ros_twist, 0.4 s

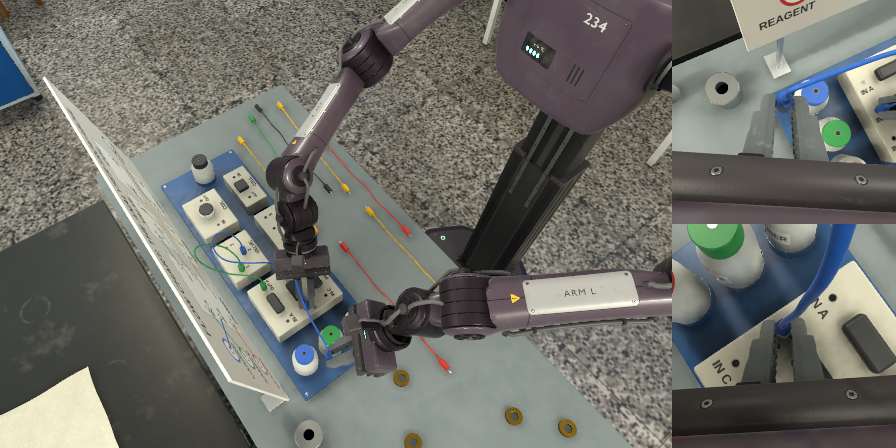R 641 -53 75, 28 48 -83, 86 -51 0, 11. L 690 109 217, 54 -32 -78, -52 -86 0, 12. Base. Camera 843 300 1046, -33 -41 -85, -79 61 1

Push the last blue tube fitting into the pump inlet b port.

right_twist: {linear: {x: 0.000, y: -0.001, z: 0.001}, angular: {x: 0.00, y: 0.00, z: 0.00}}
right_gripper: {position: 0.026}
left_twist: {linear: {x: 0.004, y: -0.013, z: -0.009}, angular: {x: 0.00, y: 0.00, z: 0.00}}
left_gripper: {position: 0.000}
cmd_vel: {linear: {x: 0.000, y: 0.000}, angular: {z: 0.000}}
